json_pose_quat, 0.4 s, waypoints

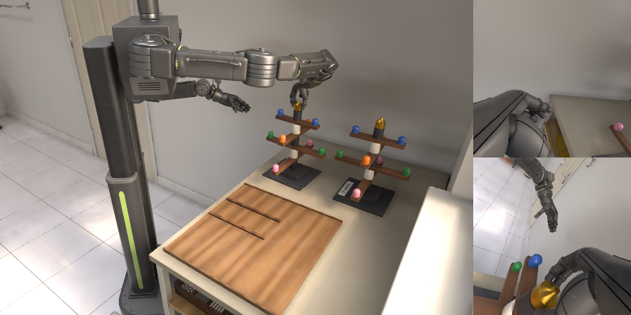R 563 13 304, -1 0 -100, -40 91 1, 34, tips 12 16 104, 20 63 106, 5 63 105, -8 34 55, -18 33 50. L 371 261 199, 61 -61 -51, -63 -76 16, 81, tips 13 10 103, 18 -89 104, 3 -90 105, -11 -90 102, -24 -88 86. Base. Camera 257 -1151 742, 5 87 -49, 100 -6 -1
{"right": {"position": [0.563, 0.013, 0.304], "rotation": [0.003, 0.206, -0.978, -0.002], "gripper": 0.034, "thumb": [0.012, 0.016, 0.104], "index": [0.020, 0.063, 0.106], "middle": [0.005, 0.063, 0.105], "ring": [-0.008, 0.034, 0.055], "little": [-0.018, 0.033, 0.050]}, "left": {"position": [0.371, 0.261, 0.199], "rotation": [0.232, 0.828, -0.260, 0.439], "gripper": 0.081, "thumb": [0.013, 0.010, 0.103], "index": [0.018, -0.089, 0.104], "middle": [0.003, -0.090, 0.105], "ring": [-0.011, -0.090, 0.102], "little": [-0.024, -0.088, 0.086]}, "base": [0.000, 0.000, 0.000]}

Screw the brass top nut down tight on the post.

{"right": {"position": [0.563, 0.012, 0.304], "rotation": [0.001, 0.210, -0.978, 0.000], "thumb": [0.013, 0.017, 0.104], "index": [0.020, 0.061, 0.105], "middle": [0.005, 0.062, 0.105], "ring": [-0.008, 0.034, 0.056]}, "left": {"position": [0.370, 0.260, 0.200]}}
